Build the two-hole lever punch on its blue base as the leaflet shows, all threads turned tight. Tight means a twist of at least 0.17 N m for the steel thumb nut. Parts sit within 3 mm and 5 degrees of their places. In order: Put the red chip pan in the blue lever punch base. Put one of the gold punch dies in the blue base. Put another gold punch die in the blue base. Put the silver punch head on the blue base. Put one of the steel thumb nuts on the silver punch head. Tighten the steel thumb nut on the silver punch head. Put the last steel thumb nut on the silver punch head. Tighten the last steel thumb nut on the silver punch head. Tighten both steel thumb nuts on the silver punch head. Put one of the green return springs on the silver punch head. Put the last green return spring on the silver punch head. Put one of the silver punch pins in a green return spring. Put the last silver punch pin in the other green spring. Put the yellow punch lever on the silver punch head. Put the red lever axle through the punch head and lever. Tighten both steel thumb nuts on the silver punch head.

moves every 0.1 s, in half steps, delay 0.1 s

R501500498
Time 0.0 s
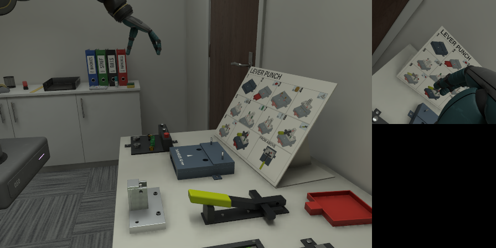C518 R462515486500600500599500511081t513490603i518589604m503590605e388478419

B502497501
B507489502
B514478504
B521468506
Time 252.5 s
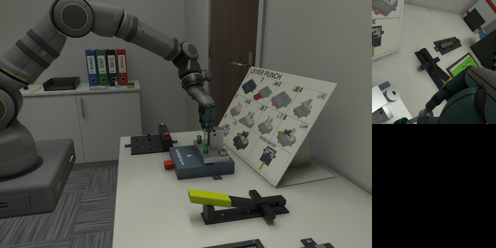C518 R511563434500600501543500410004t513528604i513551605m506538553e432491420

hold
R501500498500500500500
Rt502509498
R500508500496500502500
R500516503493500503500
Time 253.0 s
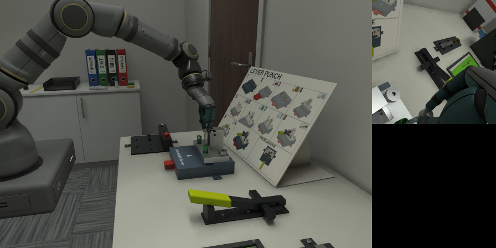C518 R511563434501600501542501409004t513528604i513551605m506538553e433491420

R500528503
R502532501
R500530500
R500524500
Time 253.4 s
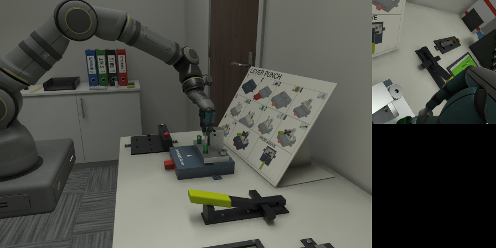C518 R511567434499600498542498409004t514528604i513551605m506538553e434493421

R500518500
R500514500
hold
hold
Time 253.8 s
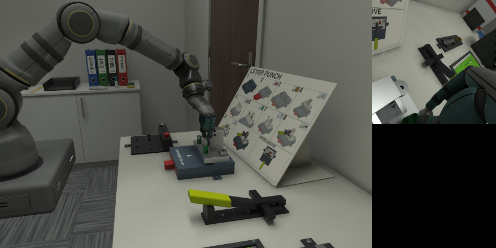C518 R511570434500600498542498409004t514528604i513551605m506538553e435494422

hold
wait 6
R498512499
R498520499e500506510
R498522499
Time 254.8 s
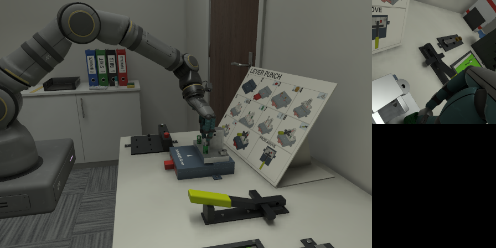C518 R511571434500600498542498409004t514528604i513551605m506538553e435494422

hold
hold
R501500498
hold
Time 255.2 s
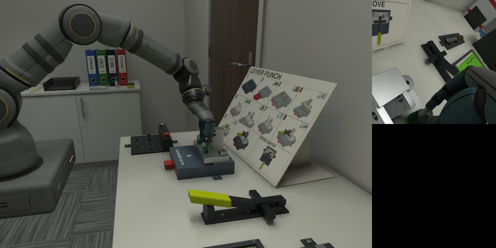C518 R511574434499600498542498409004t514528604i513551605m506538553e435495423

hold
Rt500504499i501496499
Rt501500500i500499500
Rt500499500i500501500
Rt500498500i500502500
Rt500498500i500502500
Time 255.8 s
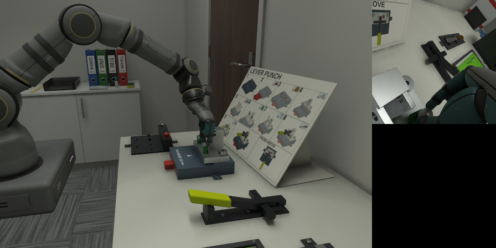C518 R511574434499600498542498409006t514527605i513553605m506538553e435495423

Rt500497500i500503500
Rt500491500i500508500m500499503
Rt499492500m500499506
Rm500498506
Rm500500505
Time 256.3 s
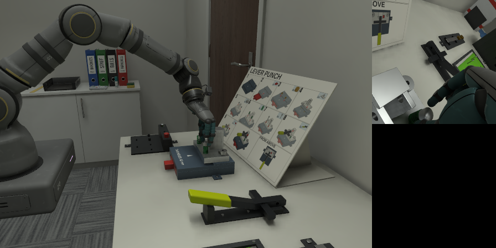C518 R511574434499600498542498409016t514520605i513559605m506537555e435495423

Rm500500504
hold
R501482498
R501452498m500500501
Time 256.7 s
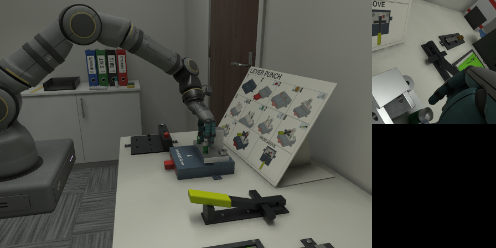C518 R511574434499600498542498409019t513517605i513562605m506536561e435495423

R494428513500496500500
R479424537500492500500
R463438569500486500500
R449462596500478500500
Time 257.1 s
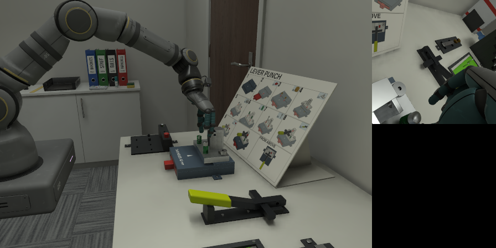C518 R510566436500600498544498410019t513517605i513562605m506536562e433492422

R439482614502474501500
R435494623502472501500
R432500626502472501500
R431500628502472501500
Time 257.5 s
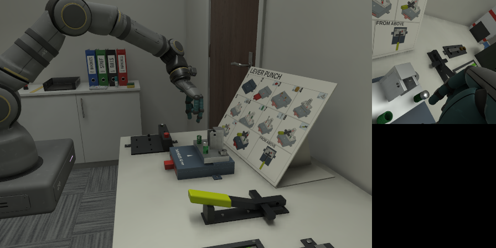C518 R502561452500600498555499416019t513517605i513562605m506536562e428490426

R431500628502472501500
R431500628502472501500
R432500626503472500500e478518551
R432500626503472500500
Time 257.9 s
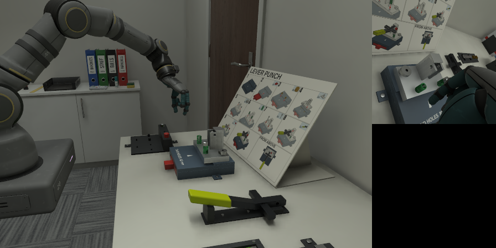C518 R491561473500600499567499425019t513517605i513562605m506536562e425491432

R432500626503472500500
R432500626502472501500
R440518612500474500500
R453548587500480500500
